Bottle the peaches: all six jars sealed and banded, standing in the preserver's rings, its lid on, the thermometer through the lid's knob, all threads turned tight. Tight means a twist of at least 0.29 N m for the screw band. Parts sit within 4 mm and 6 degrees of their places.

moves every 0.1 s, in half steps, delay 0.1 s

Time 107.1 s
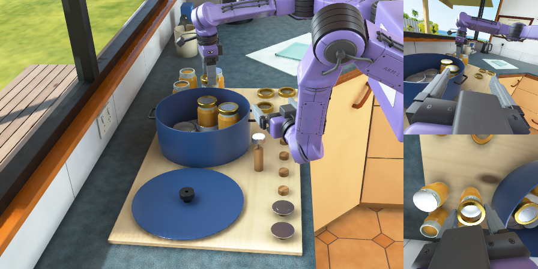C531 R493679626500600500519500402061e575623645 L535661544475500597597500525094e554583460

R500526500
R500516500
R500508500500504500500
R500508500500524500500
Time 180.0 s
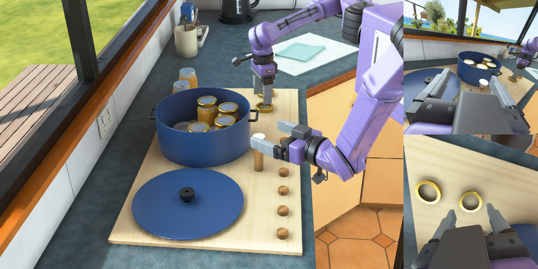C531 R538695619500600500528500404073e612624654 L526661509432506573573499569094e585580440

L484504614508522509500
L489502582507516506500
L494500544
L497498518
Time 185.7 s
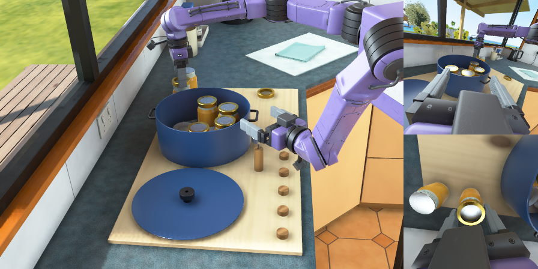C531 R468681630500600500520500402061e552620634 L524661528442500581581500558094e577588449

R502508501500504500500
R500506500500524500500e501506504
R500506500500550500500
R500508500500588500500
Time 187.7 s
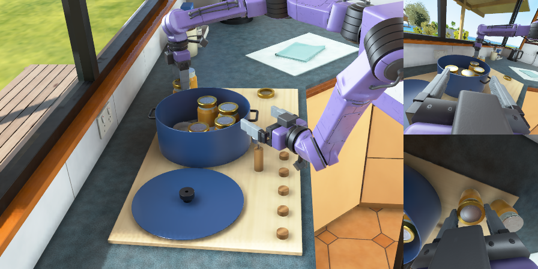C531 R469683630500600500472500596061e552617634 L524661528442500581581500558094e577588449

R501508498500652500500
R501508498498652499500
R501508498498652499500
R501508498498652499500
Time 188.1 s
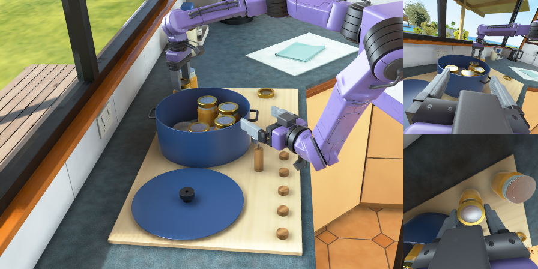C531 R469683630500600500561500580061e551615633 L524661528442500581581500558094e576588449

R501508498498652499500e499494498
R501508498500652500500e499494498
R501508498500644500500e498500499
R499508498500606500500e501496498
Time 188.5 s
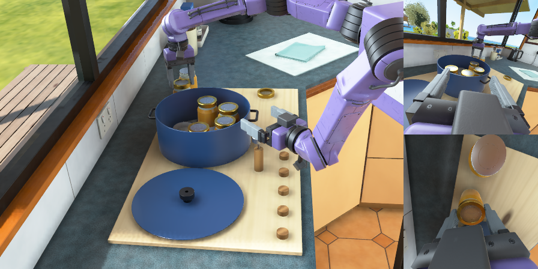C531 R469683630500600500600500509061e551614633 L524661528442500581581500558094e577588449

R499508498500562500500
hold
hold
hold
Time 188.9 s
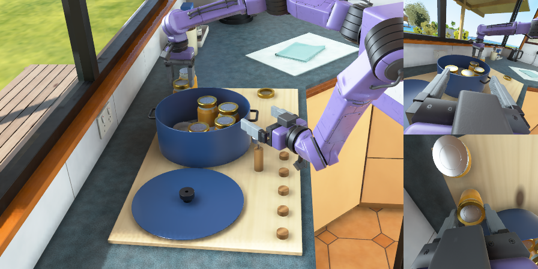C531 R469683630500600500596500473061e551613633 L524661528442500581581500558094e577588449

hold
R499494498
R499476498498498499500
R499440498498484499500
R501404496499464502500
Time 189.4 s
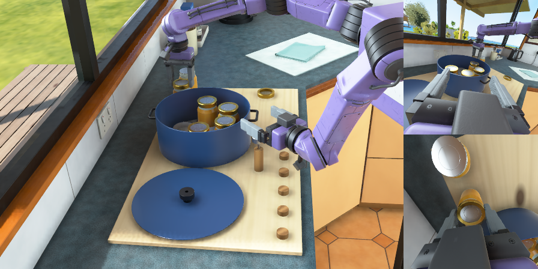C531 R468682630501600500596499473061e551613633 L523661528442500581581500558094e577588449

R508380488499426502500
R515372475499390502500e516478511
R525380455500364500500
R532392438500354500500
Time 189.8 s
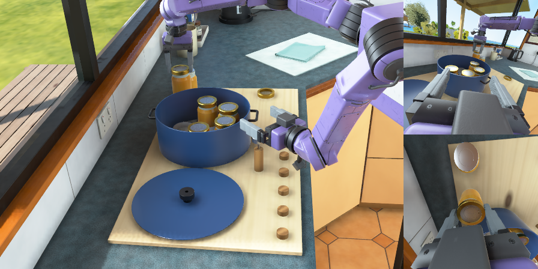C531 R470665628500600500599500514061e554609634 L524661528442500581581500558094e577588449

R541412420500350500500
R549426408500350500500
R557444396500348500500e515502513
R558458390500348500500
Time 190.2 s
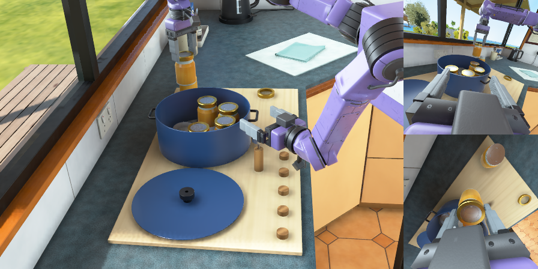C531 R476651616500600500558500581061e557607637 L523661528442500581581500558094e577588449

R559472386500348500500
R559484386500348500500
R560490384500348500500
R562496385500348500500e490504493
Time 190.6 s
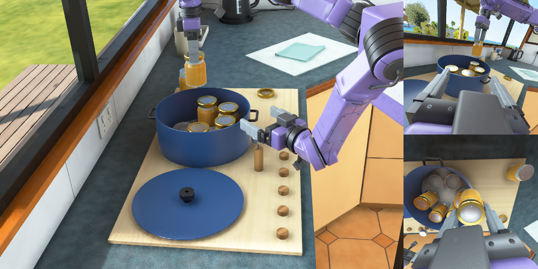C531 R485647598500600500479500598061e558607637 L523661528442500581581500558094e577588449

R563498383500348500500e483504487
R563500383500348500500e480504484
R562500385500350500500e475502478
R562500385500350500500
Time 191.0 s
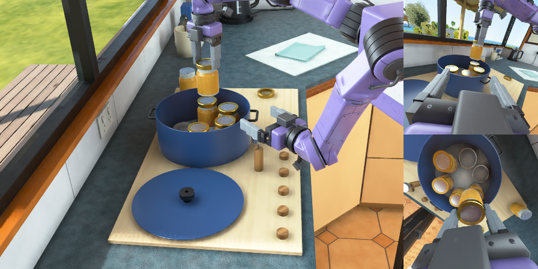C531 R494647580500600500413499550061e555608635 L523661528442500581581500558094e577588449

R561500386500350500500
R562500385500350500500
R561500386500350500500e459500455
R563500387500350500500e455504448
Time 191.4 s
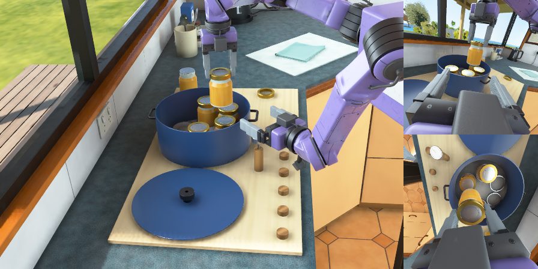C531 R504648562499600500405499469061e549607630 L523661528442500581581500558094e577588449

R565500388500350500500e454508443
R565502389500350500500e453512439
R566502392500352500500e453514432
R567502396500360500500e454514427
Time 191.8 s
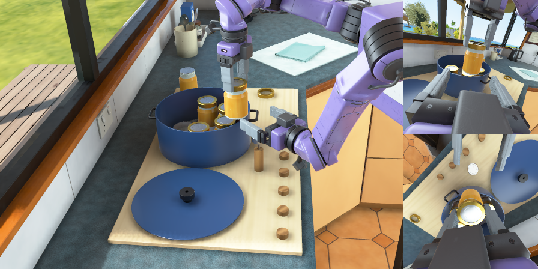C531 R514648544499600500458500409061e542609620 L523661528442500581581500558094e577588449

R562504407500384500500e461514433
R556504420500416500500
R542502439500450500500
R533500455
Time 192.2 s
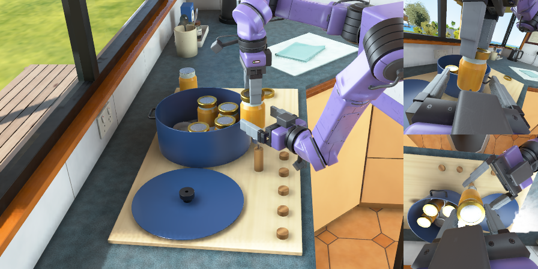C531 R523649529500600500520500402061e536611610 L523661528442500581581500558094e577588449

R520500473
R512498487
hold
hold
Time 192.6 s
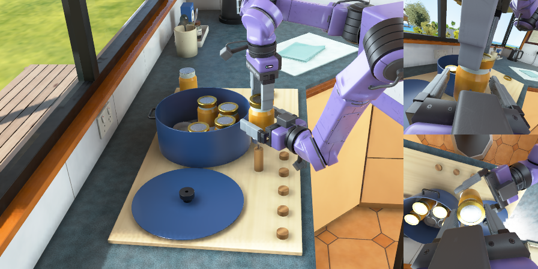C531 R527650525500600500526500403061e535610607 L524661528442500581581500558094e577588449

hold
L502500501500500500461
hold
hold
hold
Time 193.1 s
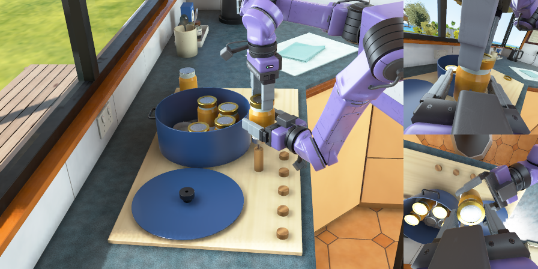C531 R527649525500600500526500403061e535610607 L524661528442500581581500558067e577588449

hold
hold
R500498500501512498500
R500498500501534498500
R502498501500566500500e505480504
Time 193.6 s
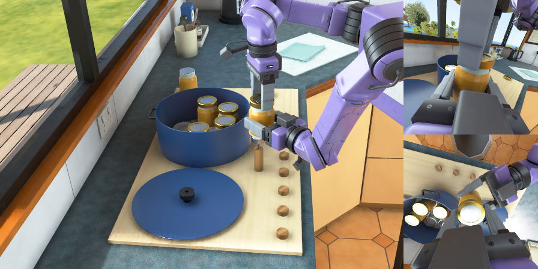C531 R527650525500600500523500403061e535610607 L524662528442500581581500558067e577588449

R502498501500600500500
R502498501500624500500e510464507
R502498501500638500500 L501498498
R502498501500642500500e513456504
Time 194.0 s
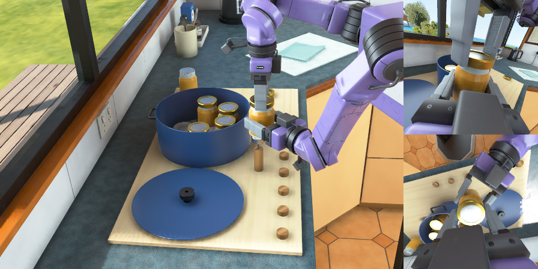C531 R527650525500600500462499408061e536604608 L524662528442500581581500558067e577588449

R502498501501644498500
R502498501502644499500e515454500
R501498502502646499500
R501498502502646499500
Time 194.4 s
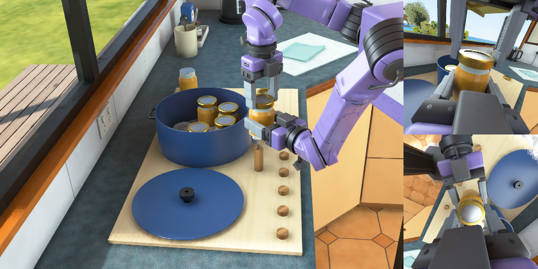C531 R526650525499600499407499463061e539597608 L524661528442500581581499558067e577588449

R504498501502646499500e518452495
R504498501501644498500
R504498501501644498500
R504500501501644498500e524452490
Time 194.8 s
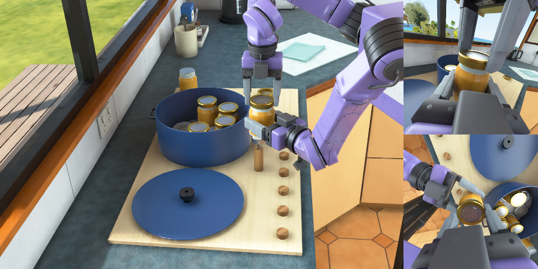C531 R527650525499600500409499541061e542589607 L524662528442500581581500558067e577588449

R504498501501644498500
R504498501501644498500e525452486
R502498501501644498500
R502498501501646498500e530448482
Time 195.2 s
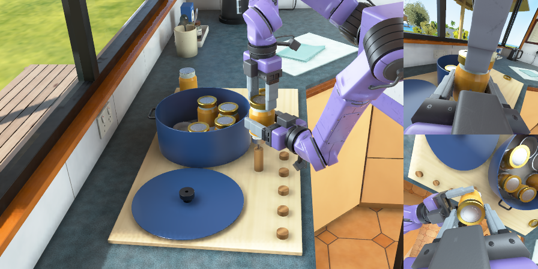C531 R527650525500600500465500594061e546581605 L524661528442500581581500558067e577588449

R502500501501646498500
R502500501500646500500e536448475
R504498499502644501500
R504498499502630501500e537452471
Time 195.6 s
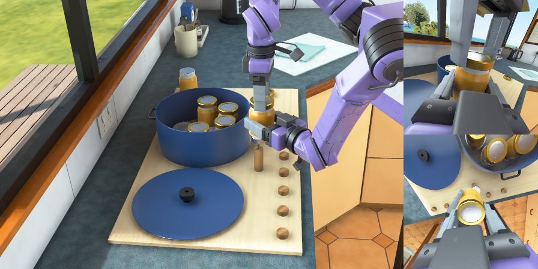C531 R526650525500600499534501594061e550575603 L524662528442500581581500558067e577588449

R504498501502606499500
R502498501502578499500
R502500501502558499500
R502500501502540499500
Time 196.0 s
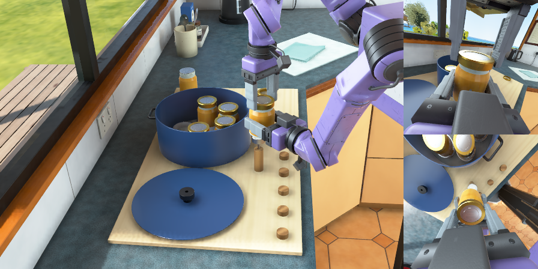C531 R527650524500600500581500558062e556567598 L524661528443500582582500557067e577588449

R502498501
R502498501500514500500
R501498502
hold
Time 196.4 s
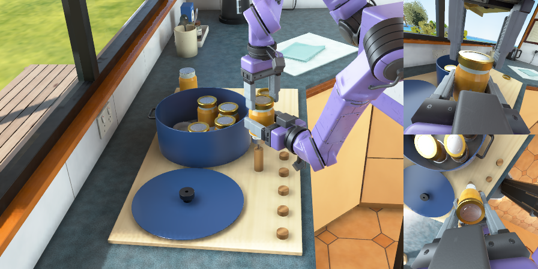C531 R527650524500600500587500550062e558566597 L524662528443500582582500557067e577588449

hold
L499498498502496501527
hold
hold
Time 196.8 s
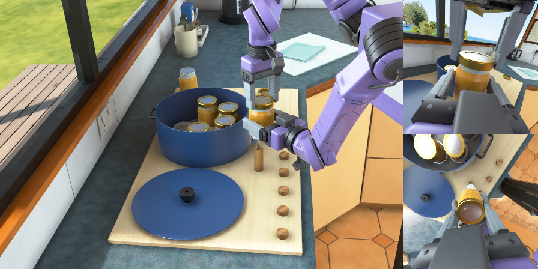C531 R527650525500600500588500548061e558566597 L523661528443500582582500557094e577588449

hold
hold
hold
R499496502
R493498510
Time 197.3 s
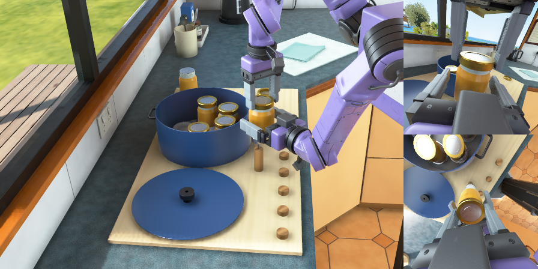C531 R527650525500600500588500548061e558566597 L523661528442499581581500558094e577588449

R485498523500494500500e493512523
R472498540500468500500e486526542
R460498553500436500500e475544559
R448498558500398500500e468558568
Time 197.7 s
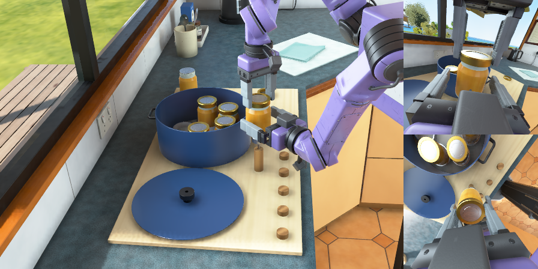C531 R524650528500600500583500555061e557567600 L524661528442499581581500558094e577588449

R442498558500374500500e464570567
R437498555500358500500e465574559
R434496550500354500500e467574549
R431496545500350500500e471568537
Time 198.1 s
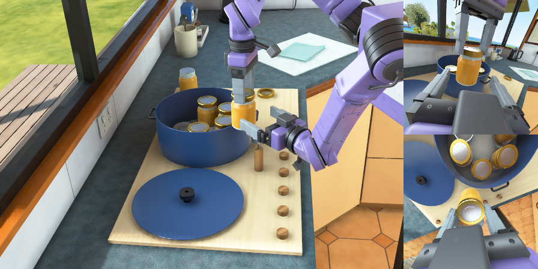C531 R515650537500600500530500595061e552577610 L523661528442499581581500558094e577588449

R428496542500350500500e471566527
R426498539500350500500e474562520
R424498539499350502500e475558514
R427498537499350502500e477554508
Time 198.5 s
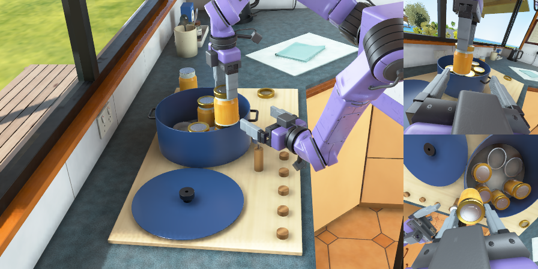C531 R501650545501600500442500581061e546591616 L523661528442499581581500558094e577588449

R427498537499350502500e478550504
R427498537499350502500e478546498
R425498537500350500500e479544494
R425498537499350502500e478542490
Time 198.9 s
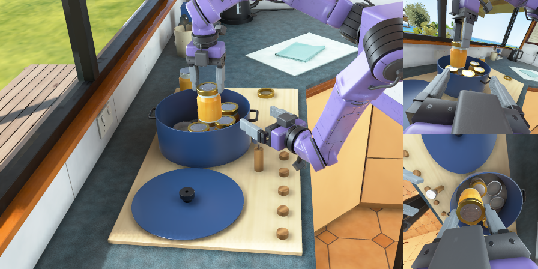C531 R491650550500600500403500522061e543597616 L523661528442499581581500558094e577588449

R426496535499350502500e479540486
R428496536499350502500e478538481
R428496536499352502500e479536477
R432496535499358502500e477534473
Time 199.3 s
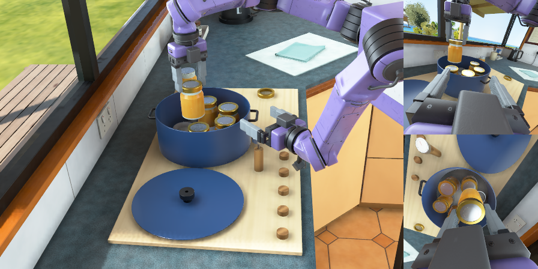C531 R479650556500600500418500443061e540603614 L523661528442499581581500558094e577588449

R437498530499370502500
R450498523499396502500
R465496515500426500500
R481496507502458501500
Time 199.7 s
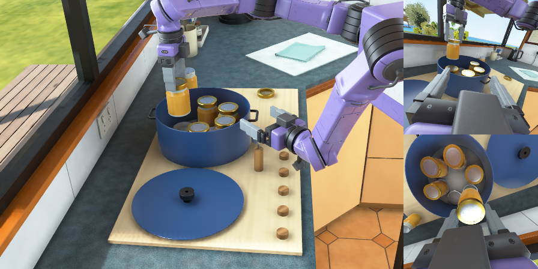C531 R468651562500600500476500403061e536609610 L523661528442499581581500558094e577588449

hold
hold
hold
hold
hold
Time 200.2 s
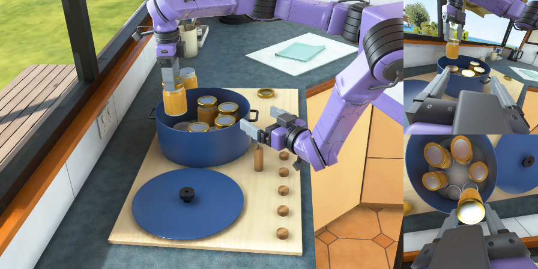C531 R467651562500600500485500401061e536609608 L523661528442499581581500558094e577588449

hold
hold
R502494499
R503494497 L504498499
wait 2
L502500499
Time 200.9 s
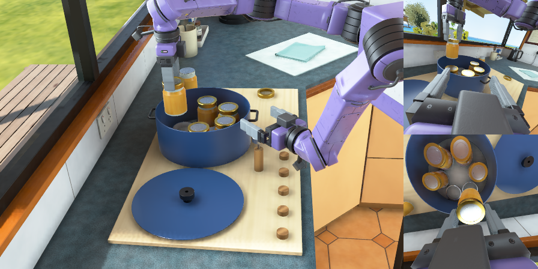C531 R467650562500600500485500401061e536609608 L524661528442499581581500558094e577588449

R502496501
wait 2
R502508501
R502524501
R499554502
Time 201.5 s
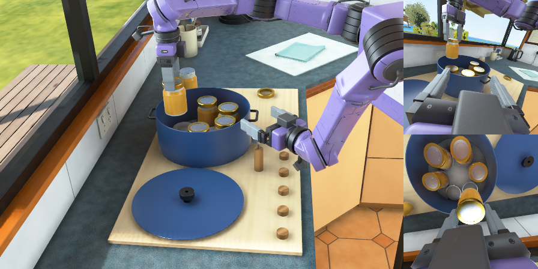C531 R467652562500600500484500401061e536610609 L524661528442499581581500558094e577588449

R498578501e501540511
R498600501
R499608502
R501596502
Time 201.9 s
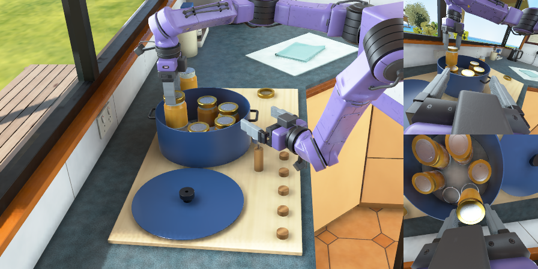C531 R467664562500600500485500401061e535614610 L524661528442499581581500558094e577588449

R502578501
R502558501
R502544499
R502536499
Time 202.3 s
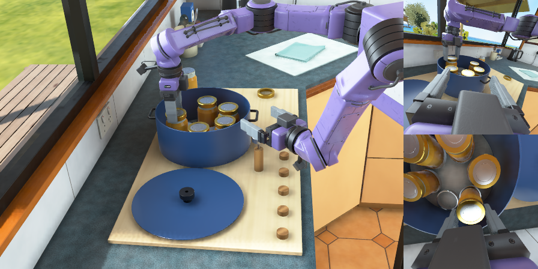C531 R467677562500600500485500401061e535620610 L524661528442499581581500558094e577588449

R502528499
R502518501
hold
hold
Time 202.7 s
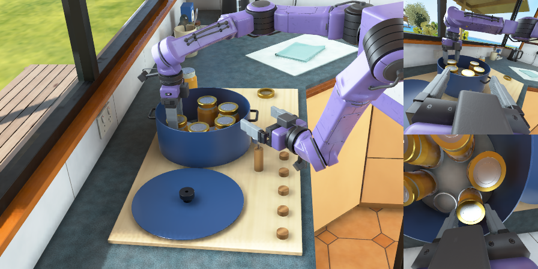C531 R467682562500600500485500401061e535622610 L524661528442499581581500558094e577588449

R502500501500500500500
hold
hold
R500502500500500500510
hold
